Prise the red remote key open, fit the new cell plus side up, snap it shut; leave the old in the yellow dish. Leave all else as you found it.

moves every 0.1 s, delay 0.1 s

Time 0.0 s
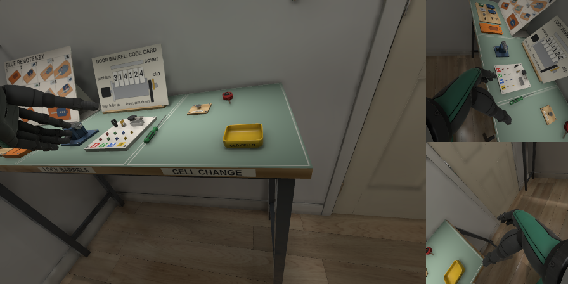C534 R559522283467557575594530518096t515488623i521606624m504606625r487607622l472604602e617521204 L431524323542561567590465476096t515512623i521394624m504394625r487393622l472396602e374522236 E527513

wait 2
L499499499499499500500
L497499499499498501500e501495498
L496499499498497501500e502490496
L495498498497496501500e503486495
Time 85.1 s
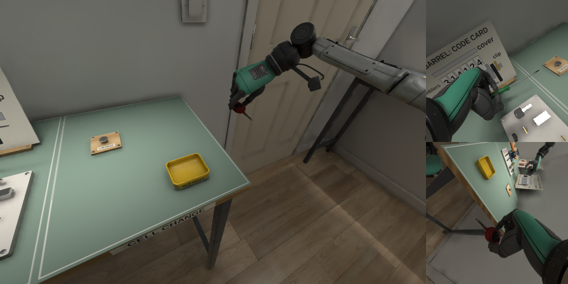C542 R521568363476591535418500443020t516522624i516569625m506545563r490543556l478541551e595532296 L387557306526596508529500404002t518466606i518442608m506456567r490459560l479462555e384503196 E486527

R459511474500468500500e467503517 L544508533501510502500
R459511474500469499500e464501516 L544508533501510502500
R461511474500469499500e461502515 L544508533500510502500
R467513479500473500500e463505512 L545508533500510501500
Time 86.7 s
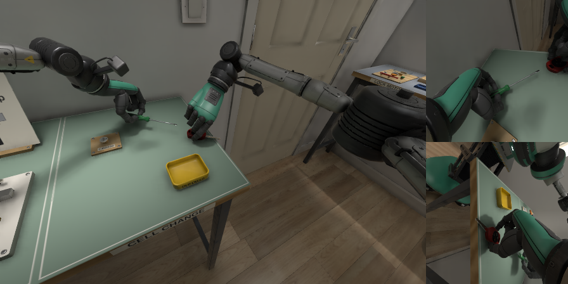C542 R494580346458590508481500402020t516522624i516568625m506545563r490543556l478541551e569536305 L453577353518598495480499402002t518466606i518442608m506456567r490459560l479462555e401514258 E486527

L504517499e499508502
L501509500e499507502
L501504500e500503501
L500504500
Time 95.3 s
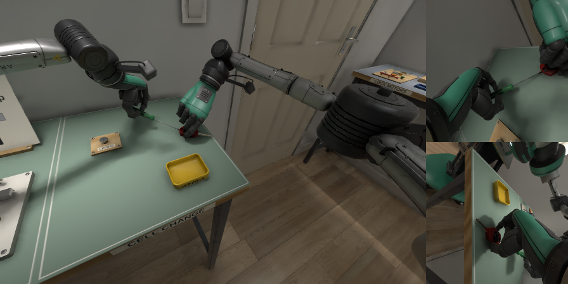C542 R489580347458590508481500402019t513522624i514569625m506545563r490543556l478541551e562536306 L449568353493600501485500401002t518467607i519443608m507456568r490459561l480462555e399522259 E486527

R500500500500507500500 L458489479501493496500e475479466
R500499499500514500500t504522494i504478493 L456490471501492495500
R500499498500519500500 L456492466501491494500
R500500499500521500500e529499495 L456492465500491493500e475493453
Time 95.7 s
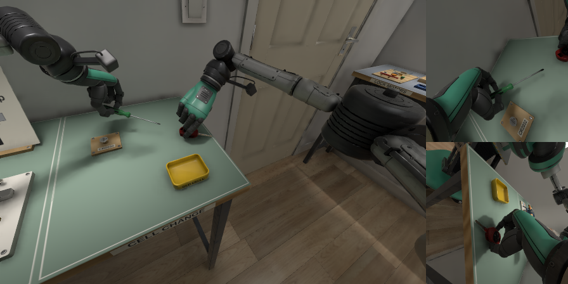C542 R489579347460591513469500405019t514522624i515569625m506545563r490543556l478541551e569536305 L434565345499600502494502400002t518467607i519443608m507456568r490459561l480462555e389517244 E486527

R500500499500522500500 L456492465500491494500e478496453
R500500499500523501500 L456491465500490494500e480506454
R499500499500525501500 L456492465500490494500e481517454
R499500499500526501500 L455493465500491494500
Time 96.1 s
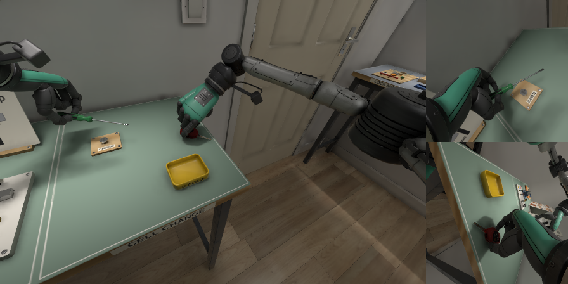C542 R489579348465591524442500419019t515522624i516569625m506545563r490543556l478541551e580535302 L417562331508600503507503400002t518467607i519443608m507456568r490459561l480462555e380519224 E486527

R500500499500527500500 L455492466500491494500
R500500499500528500500 L456492466500491494500
R500500499500529500500e519487491 L457492466500491494500
R499500499500530500500 L456492465500491494500
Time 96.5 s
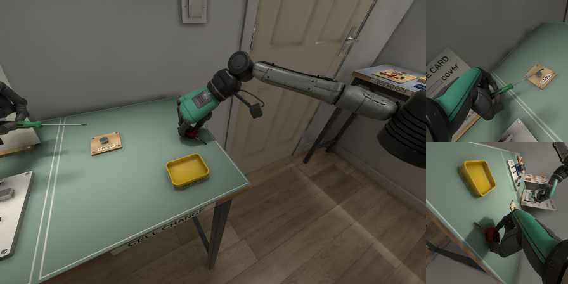C542 R489579348477591536415500447019t515522624i516569625m506545563r490543556l478541551e588532299 L400559317516599506520503402002t518467607i519443608m507456568r490459561l480462555e377526207 E486527

R499500498500530501500 L456492465500490494500
R498500498500530501500 L457492466500491494500
R499500499500531501500 L461493470500492495500
R499500499500532500500 L466494474500493496500
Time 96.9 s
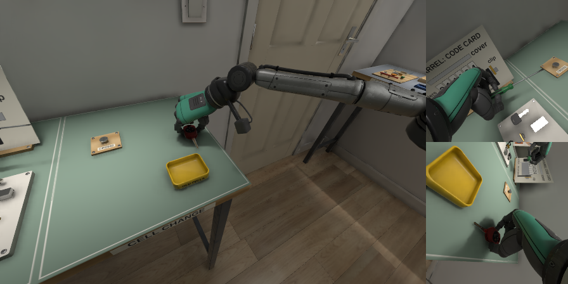C542 R489579347496590543400500491019t515522624i516569625m506545563r490543556l478541551e591525297 L381555302524597510534501406002t518467607i519443608m507456568r490459561l480462555e377535194 E486527

R499500499500532500500e491481501 L474495479500494497500
R499500499500532500500 L481496485500496498500
R499500499500532500500 L489498492
R499501500500532501500
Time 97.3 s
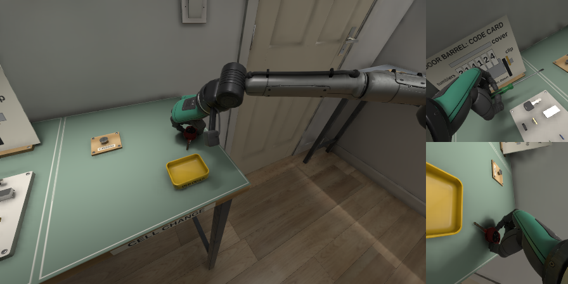C542 R490579347512590541404500529019t515522624i516569625m506545563r490543556l478541551e586520298 L373554296527596512539500408002t518467607i519443608m507456568r490459561l480462555e378539189 E486527

R499500500500531501500 L500500500500500500500
R499500499500530500500e474494508
R499500499499530500500
R499500499500529500500
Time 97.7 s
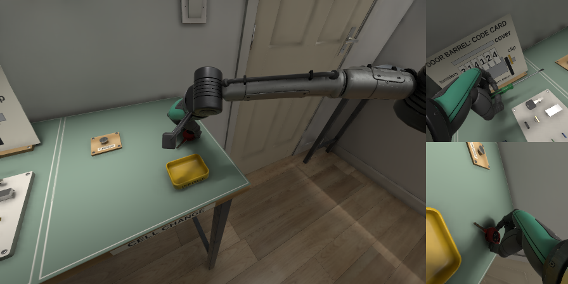C542 R490579346530590531428500570019t515522624i516569625m506545563r490543556l478541551e576517301 L372554295527596512539500408002t518467607i519443608m507456568r490459561l480462555e378539189 E486527

R499500500500528500500
R499501499500527500500e470498505
R499501499500526500500
R500500499500524500500
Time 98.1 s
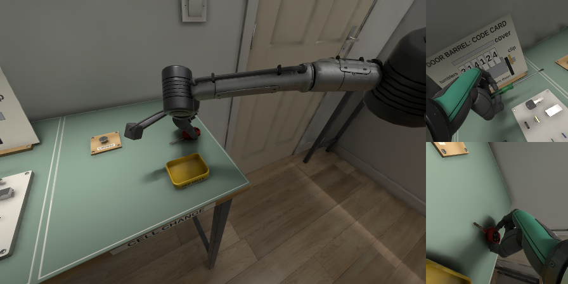C542 R490579346538591519455499589019t515522624i516569625m506545563r490543556l478541551e565517303 L372554295527596512539500408002t518467607i519443608m507456568r490459561l480462555e378539189 E486527

R500501499499523500500 L500500500
R500501500499522500500e476500501
R499500500500520500500
R500500499500517500500
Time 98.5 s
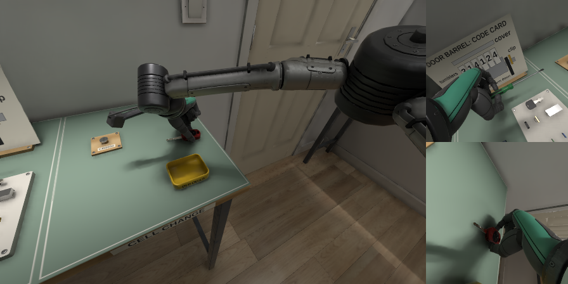C542 R490579345542591506486500599019t514522624i516569625m506545563r490543556l478541551e556518304 L372554296527596512539500408002t518467607i519443608m507456568r490459561l480462555e378539189 E486527

R500499499500510500500
R500497500
R500494500
R500490500
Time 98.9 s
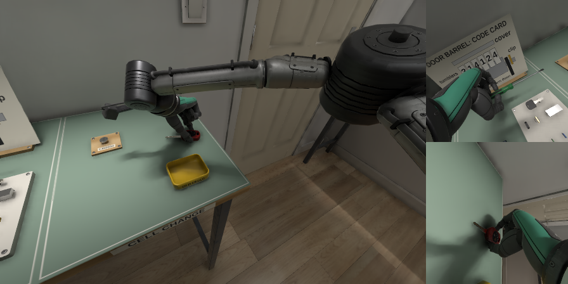C542 R490579345542591501498500600020t515522624i516569625m506545563r490543556l478541551e553518304 L372554296527596512539500408002t518467607i519443608m507456568r490459561l480462555e378539189 E486527

R500488500
R500488500
R501492500
hold
